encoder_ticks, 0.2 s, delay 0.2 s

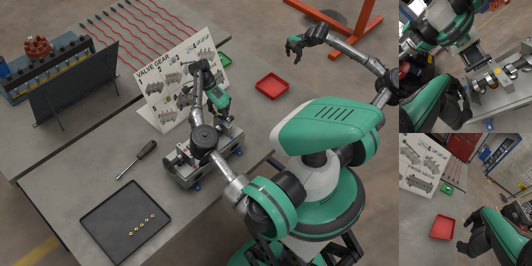R joints 124 87 -90 114 -102 85 -140, 472 -401 252, -1 0 -100, 97 -26 -1, 22, tips 15 21 124, 16 72 125, 6 44 74, -10 40 66, -21 39 60. L joints 104 1 -90 43 126 -115 -119, 497 -10 155, 0 0 -100, 98 18 0, 1, tips 18 -34 106, 19 -56 107, 6 -44 73, -10 -40 65, -21 -39 59. Torso joints 227. Base. Camera -257 697 1404, 47 -38 -80, -65 -76 -2
3463,3034,1023,3343,882,3020,459,22,15,21,124,16,72,125,6,44,74,-10,40,66,-21,39,60,3235,2055,1023,2541,3482,743,698,1,18,-34,106,19,-56,107,6,-44,73,-10,-40,65,-21,-39,59,227,0,0,2048

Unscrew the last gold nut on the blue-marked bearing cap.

3463,3034,1022,3343,882,3020,459,22,15,21,124,16,73,125,6,44,74,-10,40,66,-21,39,60,3234,2067,1025,2553,3488,756,731,0,18,-41,103,20,-50,104,6,-44,68,-10,-40,61,-20,-39,55,227,0,0,2048
